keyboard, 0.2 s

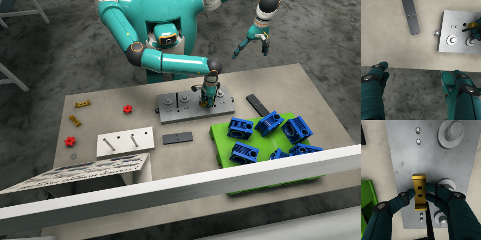R 123 763 544, 0 100 0, -19 0 98, 19, tips 0 -20 145, 12 16 146, -12 16 146. L 319 601 706, 1 100 0, -99 1 -17, 126, tips 0 75 145, 12 -74 147, -12 -74 147. Base. Camera 822, -1 87 50, 100 1 0

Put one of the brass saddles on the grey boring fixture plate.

R> f3 x15
